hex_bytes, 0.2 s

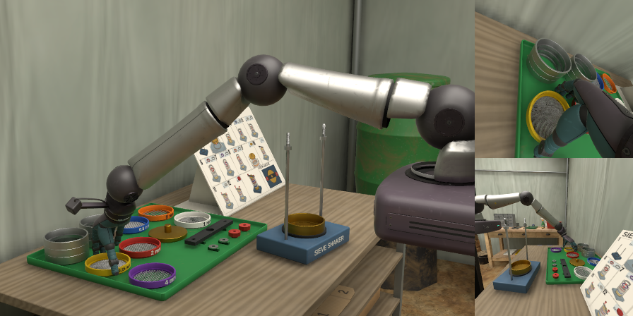R -299 526 1229, 0 100 0, -50 0 87, 96, tips 16 -16 121, 21 109 123, 4 109 124, -13 109 120, -28 101 104. Base. Camera 551, 0 23 97, 100 0 0

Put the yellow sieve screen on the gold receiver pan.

7FC7FD81A80080080022B7FA83A80D7FF7AE8108007B58078007AF8018027B181C800800800
